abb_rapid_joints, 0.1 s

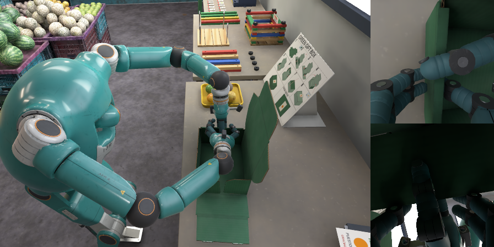R joints 76 31 -53 72 -41 42 12, 551 136 98, -2 99 -12, -99 -1 13, 56, tips 0 -37 145, 12 35 146, -12 36 147. L joints 87 54 -56 95 -100 84 -32, 554 132 50, 9 -17 -98, 1 -98 17, 8, tips 0 12 144, 12 -13 146, -12 -13 146. Torso joints 404. Base. Camera 535 -711 790, -12 77 -63, 99 12 -4
T_ROB_R: MoveAbsJ [76.1,30.7,-52.8,71.6,-40.9,41.7,12.3], vmax, fine, tool0;
T_ROB_R: g_MoveTo 55.7;
T_ROB_R: Set_thumb [0.0,-37.5,145.3];
T_ROB_R: Set_index [11.5,35.1,146.3];
T_ROB_R: Set_middle [-11.5,35.6,146.9];
T_ROB_L: MoveAbsJ [86.7,54.5,-55.8,94.5,-99.6,83.9,-32.3], vmax, fine, tool0;
T_ROB_L: g_MoveTo 8.4;
T_ROB_L: Set_thumb [0.0,12.3,143.9];
T_ROB_L: Set_index [11.5,-13.2,145.9];
T_ROB_L: Set_middle [-11.5,-13.2,145.9];
Set_torso [404.4];
Set_base [0.0,0.0,0.0];

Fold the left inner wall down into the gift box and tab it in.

T_ROB_R: MoveAbsJ [75.3,29.4,-53.0,68.6,-40.7,43.3,11.3], vmax, fine, tool0;
T_ROB_R: g_MoveTo 63.7;
T_ROB_R: Set_thumb [0.0,-45.5,146.1];
T_ROB_R: Set_index [11.5,34.2,146.3];
T_ROB_L: MoveAbsJ [86.9,54.3,-55.8,94.1,-99.4,84.0,-32.6], vmax, fine, tool0;
T_ROB_L: g_MoveTo 0.2;
T_ROB_L: Set_thumb [0.0,12.2,144.9];
T_ROB_L: Set_index [11.5,-8.8,144.4];
T_ROB_L: Set_middle [-11.5,-10.1,144.8];
Set_torso [403.4];
Set_base [-0.1,-0.1,0.0];
